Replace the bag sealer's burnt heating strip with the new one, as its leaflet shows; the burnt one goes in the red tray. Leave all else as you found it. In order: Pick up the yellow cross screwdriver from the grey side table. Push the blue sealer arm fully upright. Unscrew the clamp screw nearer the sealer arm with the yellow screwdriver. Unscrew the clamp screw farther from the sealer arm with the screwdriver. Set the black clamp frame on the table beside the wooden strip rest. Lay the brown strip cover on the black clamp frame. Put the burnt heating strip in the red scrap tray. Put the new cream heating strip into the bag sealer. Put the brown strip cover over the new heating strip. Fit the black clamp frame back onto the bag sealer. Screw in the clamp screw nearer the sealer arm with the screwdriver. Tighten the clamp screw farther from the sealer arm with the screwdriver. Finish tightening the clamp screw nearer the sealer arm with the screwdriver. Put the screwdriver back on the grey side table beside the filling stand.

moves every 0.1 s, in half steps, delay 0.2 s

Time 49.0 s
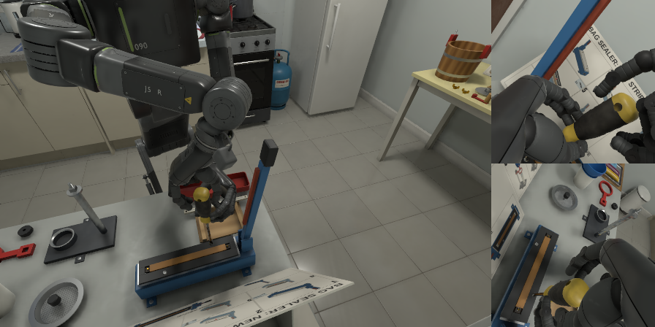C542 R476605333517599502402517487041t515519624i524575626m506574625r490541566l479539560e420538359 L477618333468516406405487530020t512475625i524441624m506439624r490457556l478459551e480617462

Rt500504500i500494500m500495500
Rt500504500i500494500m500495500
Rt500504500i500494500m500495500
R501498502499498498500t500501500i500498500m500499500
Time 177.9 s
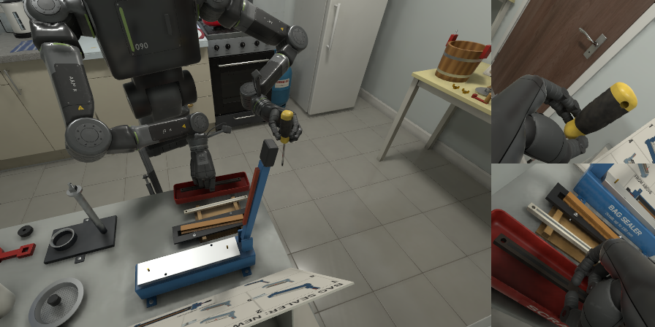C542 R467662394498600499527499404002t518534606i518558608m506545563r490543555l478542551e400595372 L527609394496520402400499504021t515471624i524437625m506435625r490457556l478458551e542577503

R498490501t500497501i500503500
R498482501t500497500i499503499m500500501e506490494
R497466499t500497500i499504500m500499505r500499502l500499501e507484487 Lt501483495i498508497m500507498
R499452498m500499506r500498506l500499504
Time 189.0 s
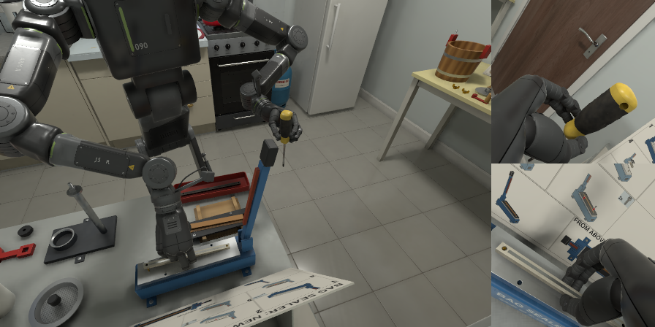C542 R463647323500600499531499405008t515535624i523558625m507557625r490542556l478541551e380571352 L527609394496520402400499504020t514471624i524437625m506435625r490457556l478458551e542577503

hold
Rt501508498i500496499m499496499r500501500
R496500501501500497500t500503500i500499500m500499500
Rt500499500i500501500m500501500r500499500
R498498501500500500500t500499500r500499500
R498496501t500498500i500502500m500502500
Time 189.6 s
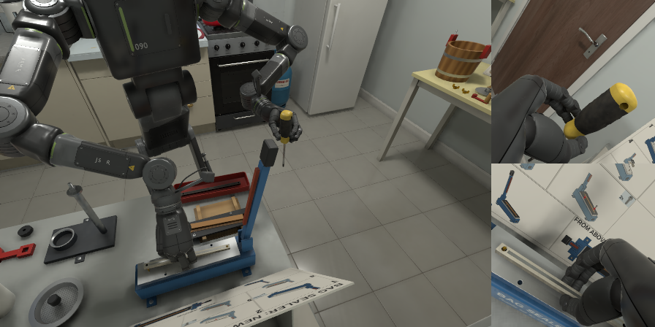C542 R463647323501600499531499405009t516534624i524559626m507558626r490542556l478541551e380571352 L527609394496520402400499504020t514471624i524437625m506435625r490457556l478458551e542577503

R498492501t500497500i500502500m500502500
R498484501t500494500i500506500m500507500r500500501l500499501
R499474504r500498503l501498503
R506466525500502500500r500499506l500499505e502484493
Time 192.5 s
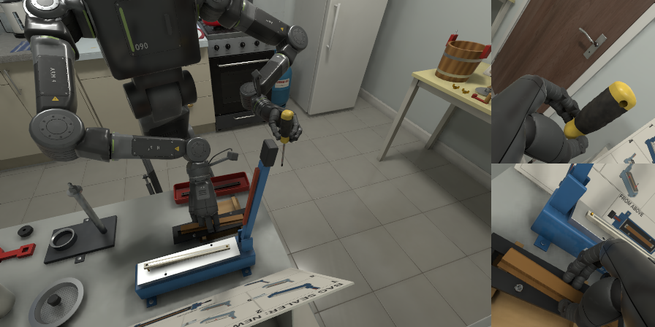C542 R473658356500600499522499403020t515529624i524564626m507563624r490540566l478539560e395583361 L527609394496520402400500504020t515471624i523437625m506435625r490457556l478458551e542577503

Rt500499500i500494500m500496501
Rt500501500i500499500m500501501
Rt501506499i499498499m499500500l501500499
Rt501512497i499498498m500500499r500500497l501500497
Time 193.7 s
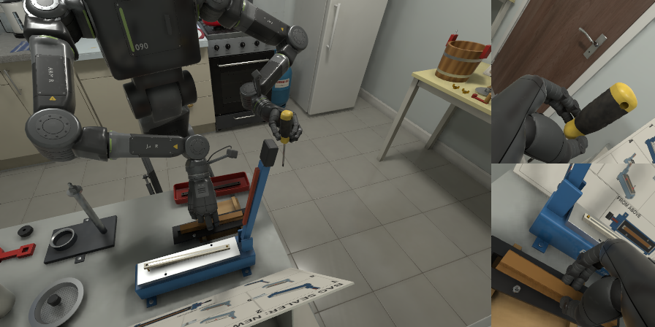C542 R473654356500600500522500403013t514533624i524560625m506561625r490540560l479539554e394581359 L527609394496520402400499504020t515471624i523437625m506435625r490457556l478458551e542577503

R440448450500490500500
R427462427500488500500
R432472419502490499500r499501499l500501499
R459484423502494499500
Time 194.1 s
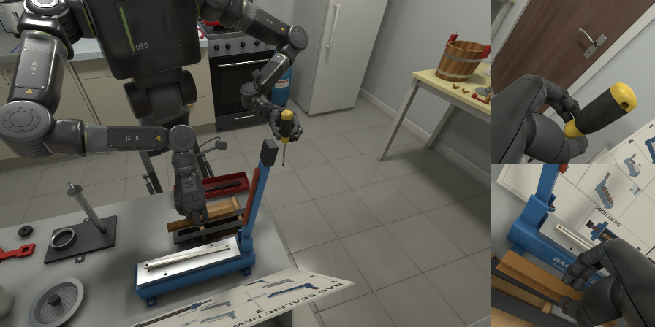C542 R464643347500600499527499404013t514533624i524560625m506561625r491541558l479540552e382573353 L527609394496520402400499504020t515471624i523437625m506435625r490457556l478458551e542577503

R488490430500496500500e484476490
R507496450m500494497r500501499l500501499
R508496466
R504498486
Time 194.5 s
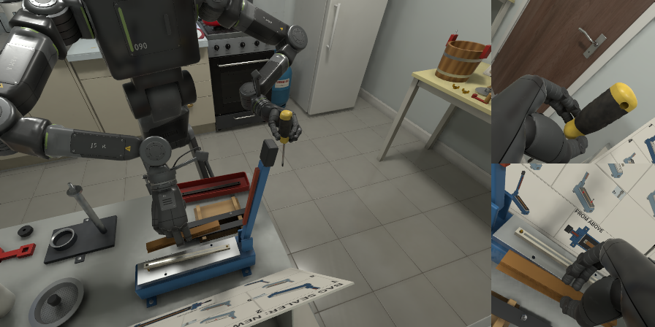C542 R459641333500600500531500405013t514533624i524560625m506561625r490542557l478541551e376568351 L527609394496520402400500504020t515471624i523437625m506435625r490457556l478458551e542577503

hold
hold
hold
hold
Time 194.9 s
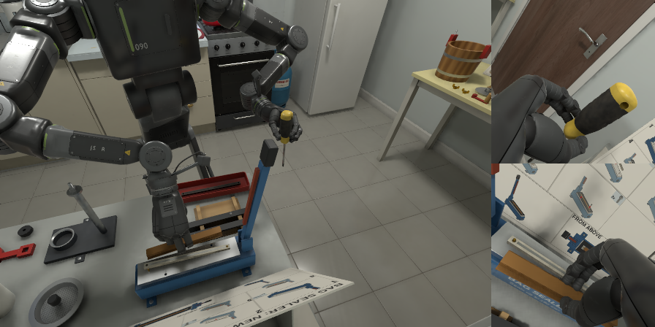C542 R460641331500600500531500405013t514533624i524560625m506561625r490542556l478542551e376568351 L527609394496520402400500504020t515471624i523437625m506435625r490457556l478458551e542577503

R500502494495502497500
R504504486488502495500
R507510475479504492500
R509512470474504489500
R507514477479502492500
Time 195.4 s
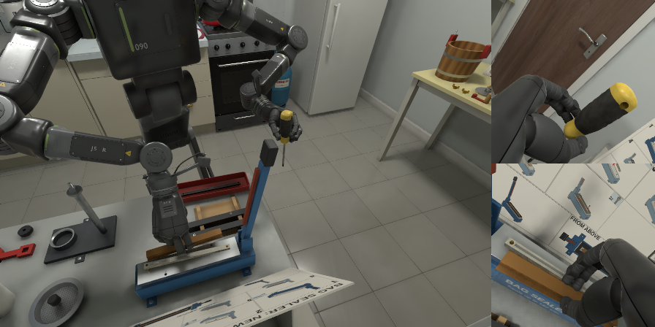C542 R461642328503600492529492405013t514533624i524560625m506561624r490542556l478542551e377570352 L527609394496520402400499504020t515471624i523437625m506435625r490457556l478458551e542577503

R503514489488500495500
R500508494
R499504496
R501500496502502499500
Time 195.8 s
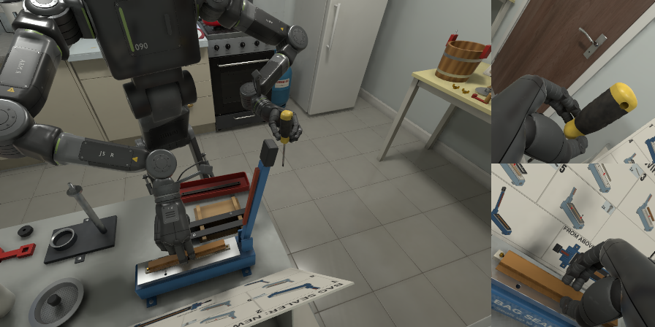C542 R463645324507598483528481406013t514533624i524560625m506561624r490542556l478542551e378573353 L527609394496520402400499504020t515471624i523437625m506435625r490457556l478458551e542577503

R501502496506500500500
R501504496512500505500
R499504496516500505500e511486494
R499504498516500505500
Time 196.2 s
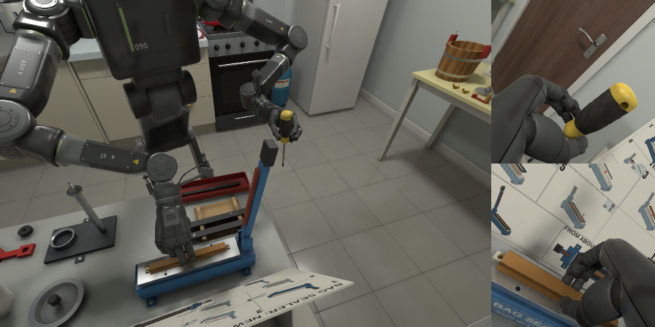C542 R463646323506599486528485405013t514533624i524560625m506560624r490542556l478542551e379573353 L527609394496520402400499504020t515471624i523437625m506435625r490457556l478458551e542577503

R497502499514500504500
hold
hold
hold
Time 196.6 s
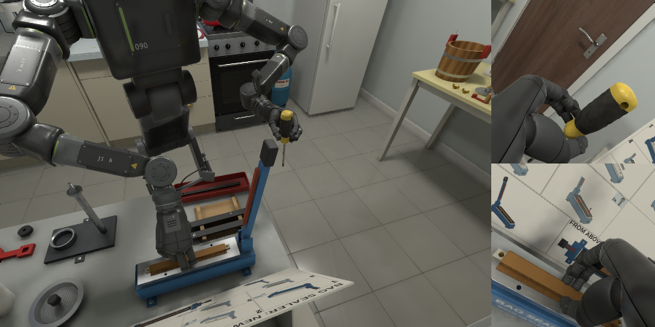C542 R463647323503600495528495404013t514533624i524560625m506561624r490542556l478542551e381571352 L527609394496520402400499504020t515471624i523437625m506435625r490457556l478458551e542577503

Rt501505499i499497499m500497499
R496500501t500501500i501500500m500499500
Rt500499500i500501500m500501500 Lt503483495
Rt500498500i500502500m500502500
R498496501t500497500i499502500m500502500
R498490501t500497500i500503500m500503500
R497478499t500490500i500509500m500510500r500500503l500499503
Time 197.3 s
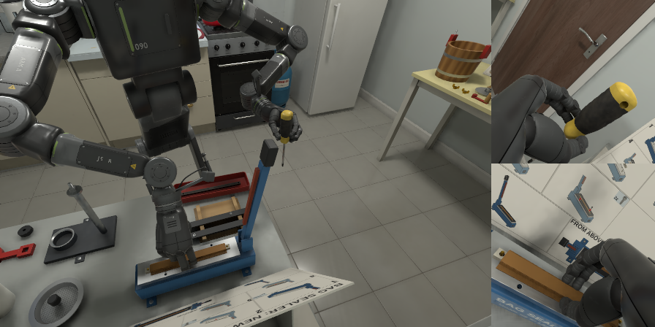C542 R463647323503600496528495404016t514531624i524562626m506562625r490542556l478542551e380571352 L527609394496520402400499504020t515471624i523437625m506435625r490457556l478458551e542577503

R499468504t500486500i500514500m500514500r500499504
R510464532t501483500i500517500m500517500r500497505l501498506
R521468567503498501500t501482501i500518500m500517501r500499505l500499503
R531480597505496503500t501486500i500514499m500514500r500500504l500500503e530502503
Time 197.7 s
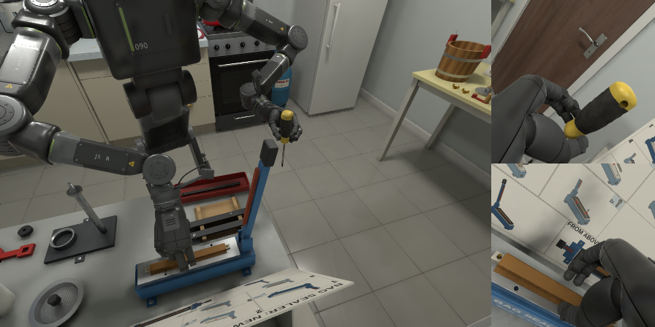C542 R463643324503600496528495404039t514520624i524574626m506574625r490541559l478541553e380569352 L527609394496520402400499504020t515471624i524437625m506435625r490457556l478458551e542577503

R535492611t500491500i500509500r500501503l500500502e544510507
R539504616505498503500r500500502e550520513
R534514609505498503500i500501500m500501500r500500502e552528519
R523532574l500500501e540528521
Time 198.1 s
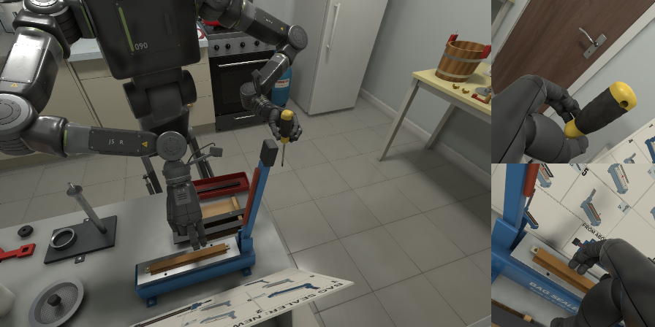C542 R470640346501600498530498404073t515503624i524591626m506591625r490541565l478540558e387571353 L527609394496520402400499504020t515471624i524437625m506435625r490457556l478458551e542577503

R510548537501498502500r500500501
R499544511
R497530503l501499501
R498514501
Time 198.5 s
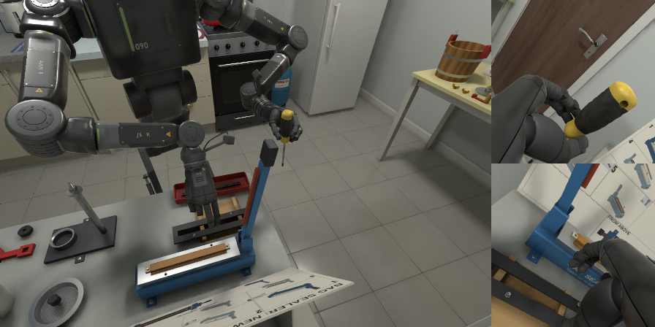C542 R474647356500600500531500405073t515503624i524591625m506591625r490540566l478540559e393577357 L527609394496520402400499504020t515471624i524437625m506435625r490457556l478458551e542577503

hold
hold
hold
hold
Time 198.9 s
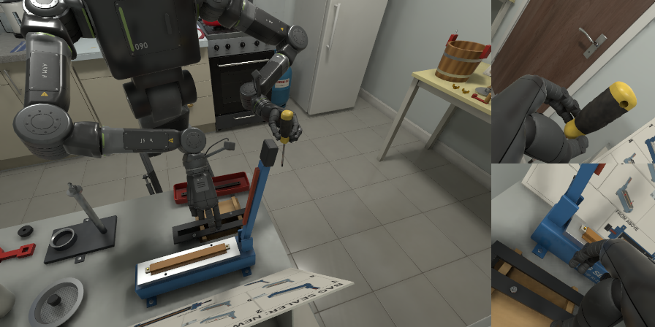C542 R474650356500600500531500405073t515503624i524591625m506591625r490540566l479539559e393578358 L527609394496520402400499504020t515471624i524437625m506435625r490457556l478458551e542577503

R496516499t500502500i500499500m500499500
R495534497t500506500i500496500m500497500r500500499l500500499
R496544499t500501500i500499500m500499500r499500500l500500501 Lt501483495
R497540499t500505500i500496500m500497500r500500499l500500499
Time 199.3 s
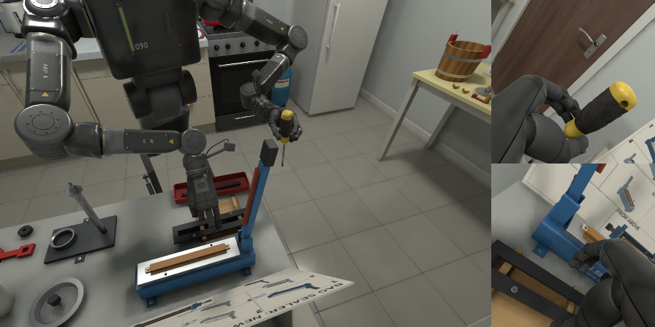C542 R473654356500600500531500405070t515505624i524589625m506590625r490540566l479539559e393580359 L527609394496520402400499504020t515471624i524437625m506435625r490457556l478458551e542577503

R498534501t500499500i500501500m500499500r500500501l500500501
R498524501i500501500e506506505
R498512501i500501500
hold
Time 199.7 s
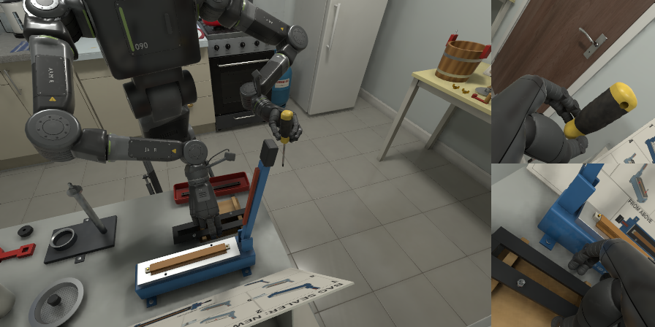C542 R473661356500600500531500405067t515506624i524589625m506588625r490540566l478539560e394583361 L527609394496520402400499504020t515471624i523437625m506435625r490457556l478458551e542577503

hold
Rt500502500i500497500m500497500
R497498499501500497500t500505500i500495500m500495500
R498498501500500500500i500495500m500495500
Rt500504500i500495500m500495500
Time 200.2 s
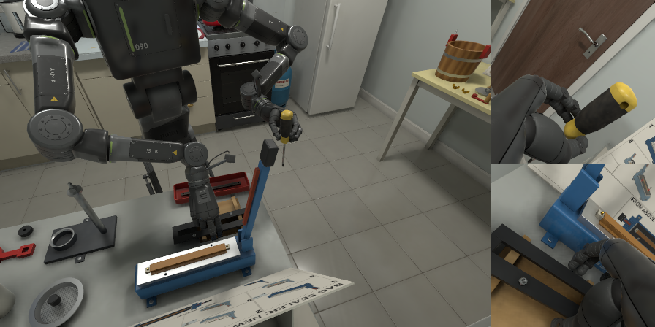C542 R473661356500600500531500405063t515507624i524586625m506585625r490540567l478539560e394583361 L527609394496520402400499504020t515471624i523437625m506435625r490457556l478458551e542577503

Rt500504500i500495500m500495500
R497498499501500497500t500504500i500495500m500495500
Rt500501500i500499500m501500500
R496498499500500500500t501509499i500497500m500497499r500500498l500500499
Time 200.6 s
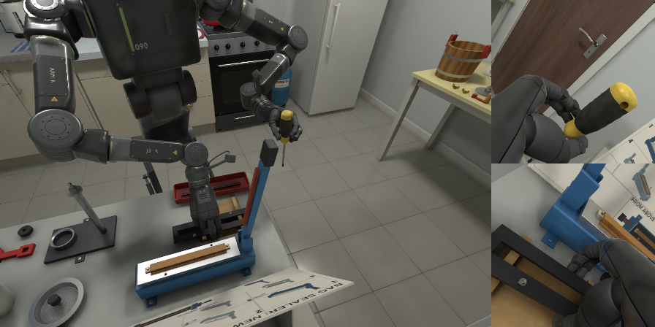C542 R473661356500600500531500405055t515510625i524581625m506581625r490540567l478539560e394583361 L527609394496520402400499504020t515471624i523437625m506435625r490457556l478458551e542577503

Rt501519498i499493499m500493498r500500497l501500497
Rt501524497i499489499m499489498
R498494501r500500497l501501497
R498492501t501524496i499487498m500487497r500500497l501500497
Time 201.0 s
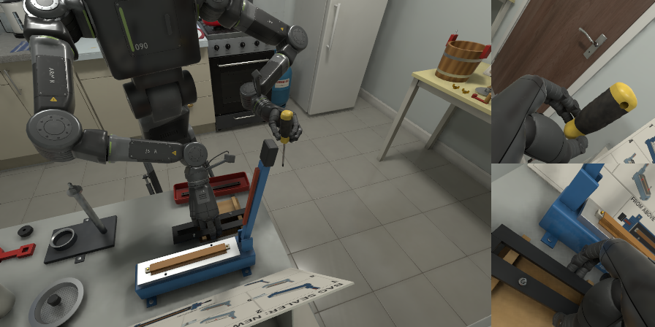C542 R473661356500600500531500405053t515513624i524580625m506580625r490540564l479539557e394583361 L527609394496520402400499504020t515471624i523437625m506435625r490457556l478458551e542577503

R498486501m500487497r500500497l501500498
R498478501r500500497l500500498
R497456499r500500497l500500498
R492440494
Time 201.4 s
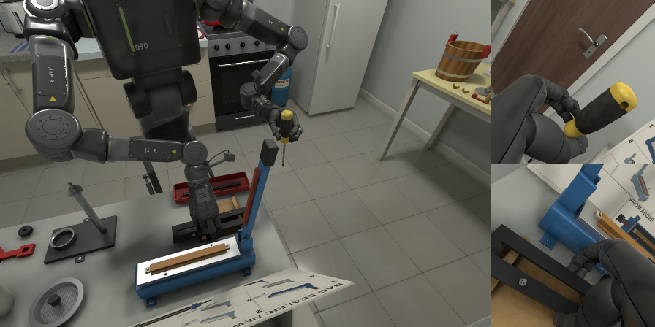C542 R473659356500600500531500405052t515512624i524580625m506580625r490540561l479539555e394582360 L527609394496520402400499504020t515471624i523437625m506435625r490457556l478458551e542577503

R468432479t502524496r500501497l500501498e464462472
R440440462e437456467
R423450441e419454469
R422462432e419460477
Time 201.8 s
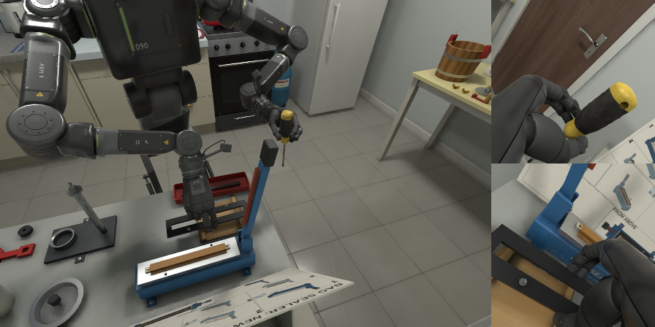C542 R466646350500600500531500405052t515512625i524580625m506580625r490541557l479540552e387575355 L527609394496520402400499504020t515471624i523437625m506435625r490457556l478458551e542577503

R450476434500502500500r499501499l500501499e445470486
R483486440
R503494457
R506496471r500502499
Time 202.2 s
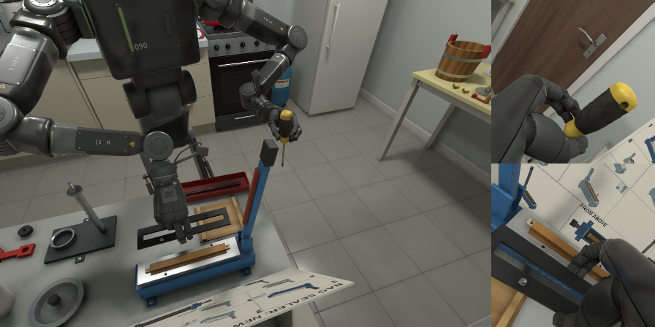C542 R458642339500600500530500405052t515512625i524580625m506580625r490541556l478541551e375569351 L526609394496520402400500504020t515471624i523437625m506435625r490457556l478458551e542577503

R504496486
R501496496
hold
hold
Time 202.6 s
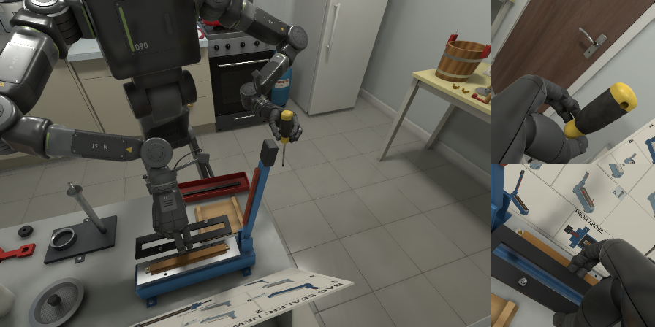C542 R459642335500600500530500405052t515512625i524580625m506580625r490543556l478542551e376569351 L527609394496520402400499504020t515471624i523437625m506435625r490457556l478458551e542577503

hold
R499498496
R502498487
R506498473497500499500
R511500463496500499500
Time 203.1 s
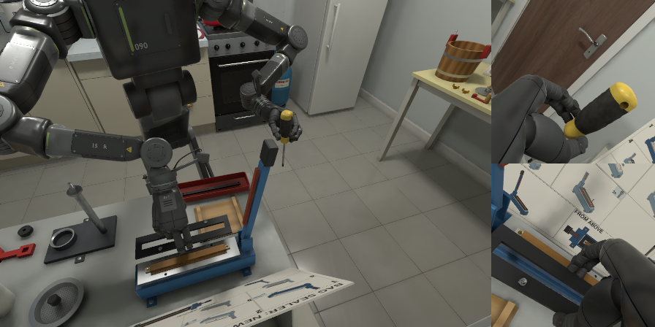C542 R459642334500600500530500405052t515512625i524580625m506580625r490543556l478542551e376569351 L527609394496520402400499504020t515471624i523437625m506435625r490457556l478458551e542577503

R515500453494498500500
R515500453491500499500e518496498
R507504470486500496500
R501510491481500493500
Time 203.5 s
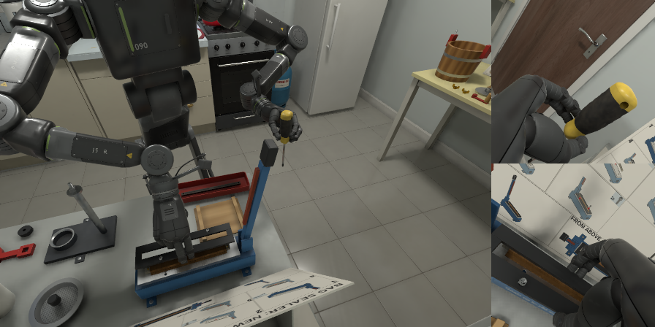C542 R462643325500600496530496405052t515512625i524580625m506580625r490543556l478542551e379568351 L527609394496521402400499504020t515471624i523437625m506435625r490457556l478458551e542577503

R497510505483500493500
R497506505488500495500
R496502501493500498500
R498504501
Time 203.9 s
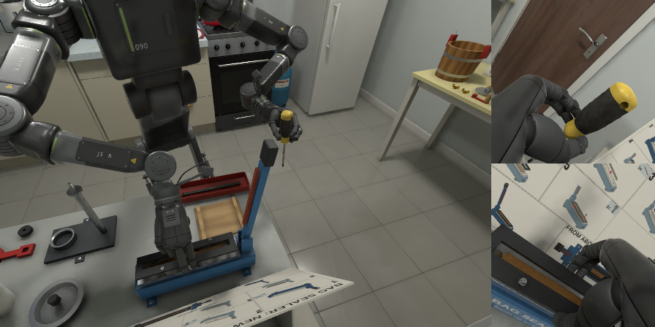C542 R463644323504599486530486406052t515512625i524580625m506580625r490543556l478542551e379571352 L527609394496520402400500504020t515471624i523437625m506435625r490457556l478458551e542577503

R498506501
R499506503
R498502501
R499498496
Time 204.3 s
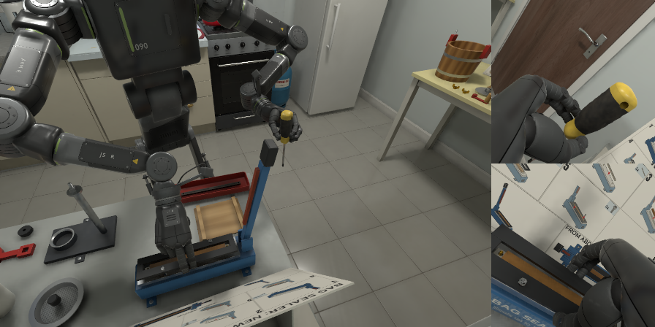C542 R463646323504599484530484406052t515512625i524580625m506580625r490543556l478542551e379572353 L527609394496520402400499504020t515471624i523437625m506435625r490457556l478458551e542577503

hold
R499498496
R499498498503500501500
R497500499504500501500
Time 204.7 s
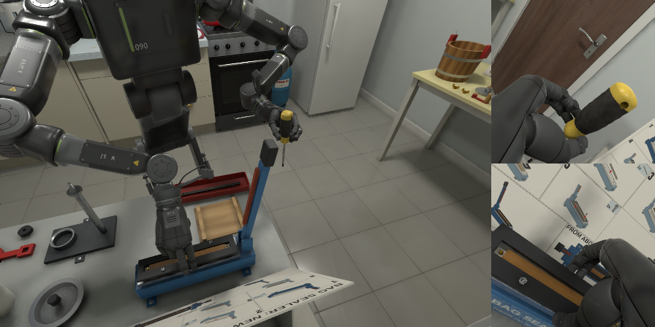C542 R463646323504599484530484406052t516512625i524580625m506580625r490543556l478542551e380572353 L527609394496520402400499504020t515471624i523437625m506435625r490457556l478458551e542577503

R498498501504500501500
R497498503
hold
R497496503
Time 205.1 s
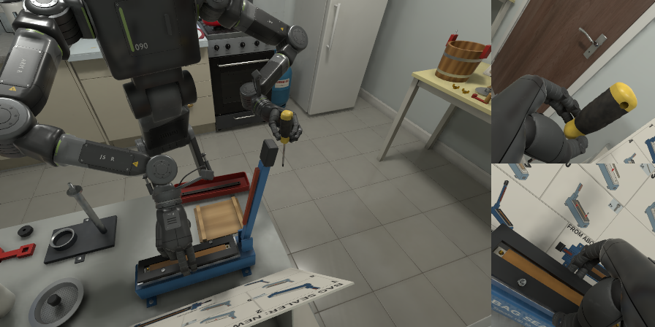C542 R463647323503599487530486406052t516512625i524580625m506580625r490543556l478542551e380572352 L527609394496520402400499504020t515471624i523437625m506435625r490457556l478458551e542577503

hold
hold
hold
R498500501507500502500
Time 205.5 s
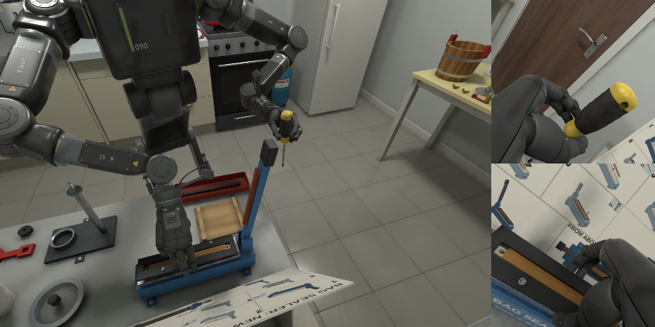C542 R463646323503599487530486406052t516512625i524580625m506580625r490543556l478542551e380572352 L527609394496520402400499504020t515471624i523437625m506435625r490457556l478458551e542577503

R499500498514500504500
R499500498516500503500
R499502498514500504500
R499502498512500505500t500524496i500488499
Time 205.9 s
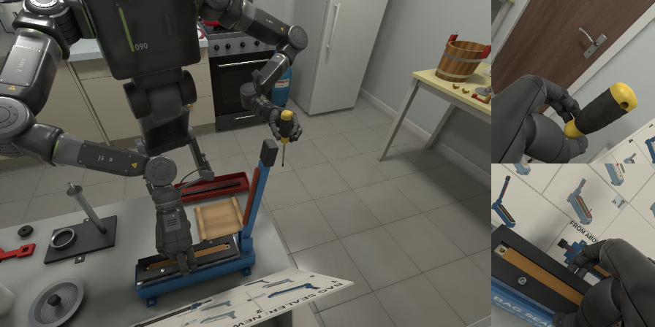C542 R463647323501600494530494405052t516512625i524580625m506580625r490543556l478542551e380571352 L527609394496520402400499504020t515471624i523437625m506435625r490457556l478458551e542577503

R499500498509500503500
R500498500506500500500
R498498501e503492497
hold
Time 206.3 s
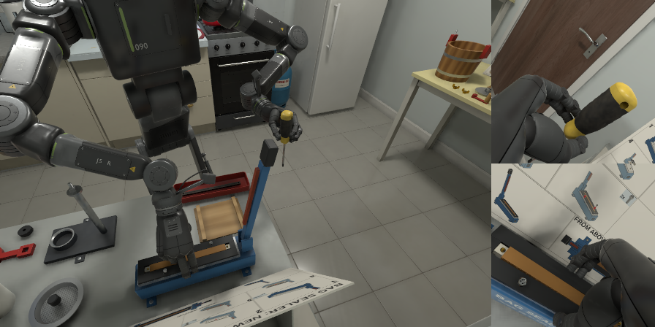C542 R463648323499600501530501405052t515512625i524580625m507580625r490543556l478542551e382570352 L527609394496520402400499504020t515471624i523437625m506435625r490457556l478458551e542577503

Lt503482495i499506499
hold
hold
R497496503493500498500
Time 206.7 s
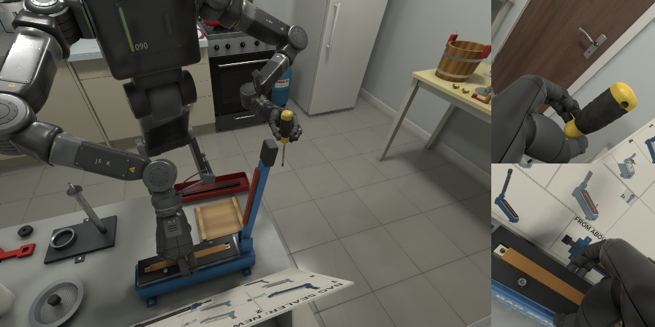C542 R463648323499600501530501405052t515512625i524580625m507580625r490543556l478542551e382569352 L527609394496520402400499504021t516471624i523436625m506435625r490457556l478458551e542577503

R497494503486500496500
R495494506484502495500
R497494505483502493500t502524496
R497494505483502493500
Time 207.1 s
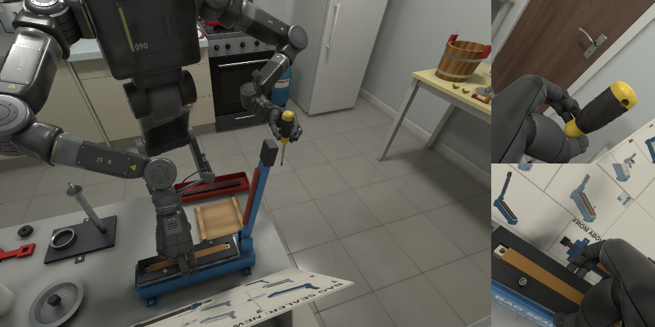C542 R463647323501600494530494405052t515512625i524580625m507580625r490543556l478542551e381570352 L527609394496520402400499504021t516471624i523436625m506435625r490457556l478458551e542577503

R497494505486500494500 Lt501483495i499507498
R497496503490500495500
R498496501495500497500
R498498501
